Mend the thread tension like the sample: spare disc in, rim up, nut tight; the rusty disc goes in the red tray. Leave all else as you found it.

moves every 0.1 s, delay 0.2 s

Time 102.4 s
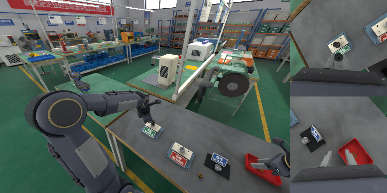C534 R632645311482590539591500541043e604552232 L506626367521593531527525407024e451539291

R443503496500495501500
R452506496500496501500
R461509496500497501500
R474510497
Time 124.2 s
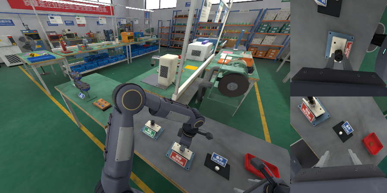C534 R597630284508591542591477534060e577540192 L554642332500600501439500421024e486547317

L499500499500557500500e495509514
L499500500500558501500
L499500500500557500500
L499500500500558500500
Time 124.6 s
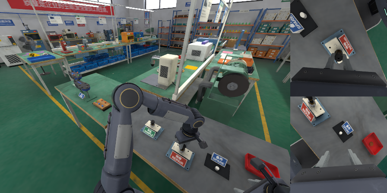C534 R597630284508591542591477534060e577540192 L554642332500600500400500491024e483550322

L499500500500558501500
L499500499500557500500e496511515
L499500499500557500500
L499500499500557500500
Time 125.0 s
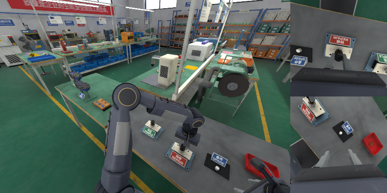C534 R597630284508591542591477534060e577540192 L554642332500600500427500569024e481554328

L500500499500557500500
L500500499500557500500e498513513
L500500499500557500500
L500500499500557500500
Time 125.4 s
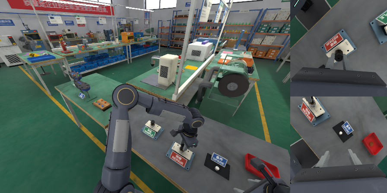C534 R597630284508591542591477534060e577540192 L554643332500600500502500600024e480558333

L500500499500557500500e497514514
L500500499500558500500
L499500498500557499500
L499500498500556499500e497516512
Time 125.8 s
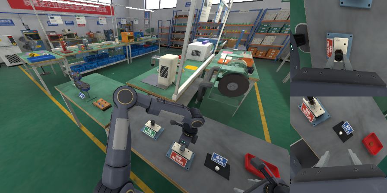C534 R597630284508591542591477534060e578540192 L554643332499600500576501565024e479564338

L499500498500556500500
L499500498500558500500
L499500498500557499500e499517512
L499500498500557500500
